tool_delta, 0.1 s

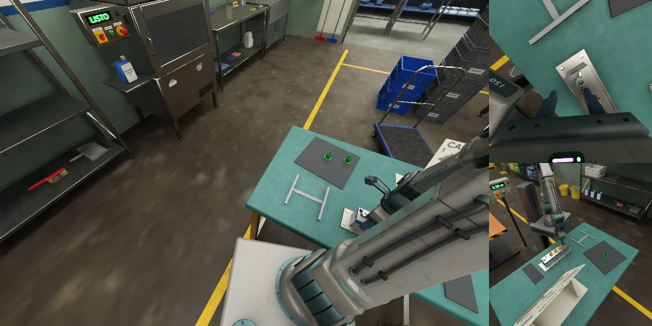R 426 594 219, 0 100 0, 84 0 55, 52. Base. Camera 688, 0 78 63, 100 0 0

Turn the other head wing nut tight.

R507472500501499484499 B500500500
